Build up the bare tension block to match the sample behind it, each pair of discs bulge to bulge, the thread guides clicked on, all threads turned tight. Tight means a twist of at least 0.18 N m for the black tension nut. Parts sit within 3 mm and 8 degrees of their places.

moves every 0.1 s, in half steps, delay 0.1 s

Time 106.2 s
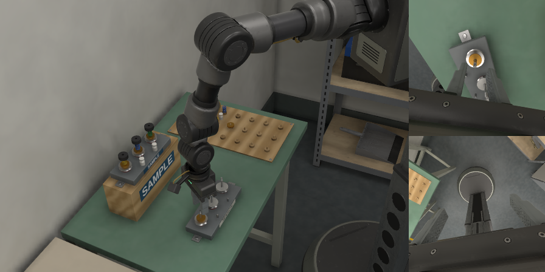C540 R642665627500600500593500537110e696585660 L487765486500600500449500586034e507634489

L527478602499502498505
L525492614
L525498614
L526500611502502499500
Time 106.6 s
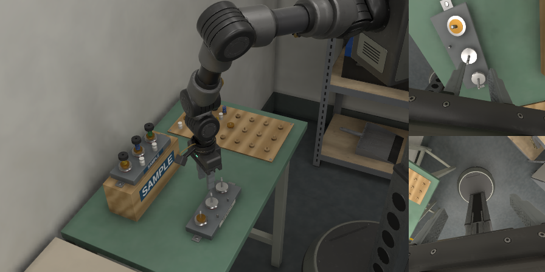C540 R643665627500600500593500537110e696585660 L492757507500600500450500586039e508629489

L527500608
L529498612
L528500610500502500500
L526500611
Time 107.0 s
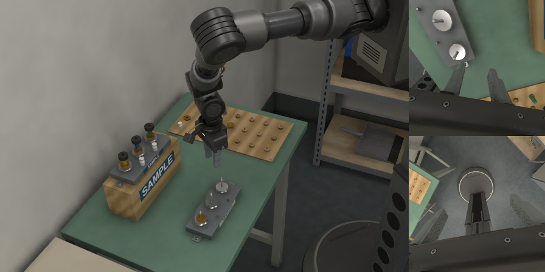C540 R643665627500600500593500537110e696585660 L497757529500600500450500587039e504634494

L524502610
L526500611
L528500610500502500500
L528500610
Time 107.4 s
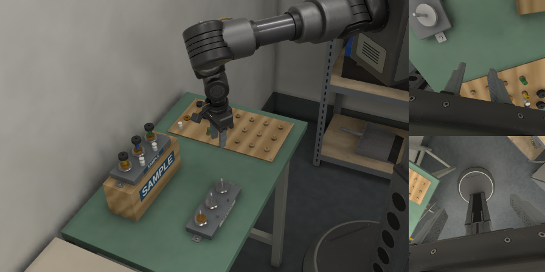C540 R642665627500600500593500537110e696585660 L502757551500600500451500587039e498645504

L525500609500502500500
L526502611500502500500
L529508612e486560601
L528518610500502500500
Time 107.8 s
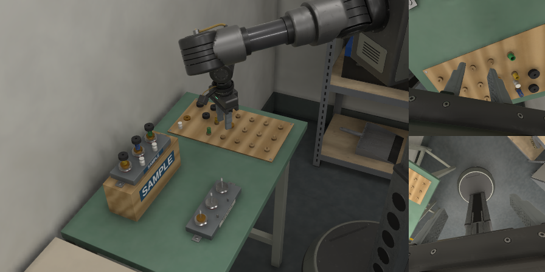C540 R643665627500600500593500537110e696585660 L507757574500600501452500588039e493658519

L525530603
L523548590
L518556569
L510554537
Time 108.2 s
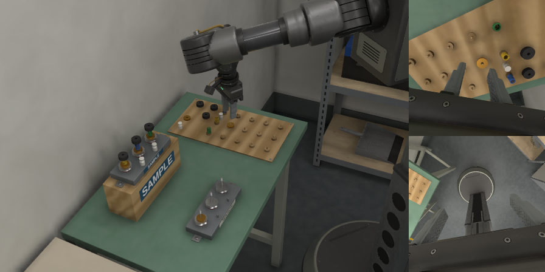C540 R643665627500600500593500537110e696585660 L512765594501600500453500588039e493670539

L502538514
hold
hold
hold
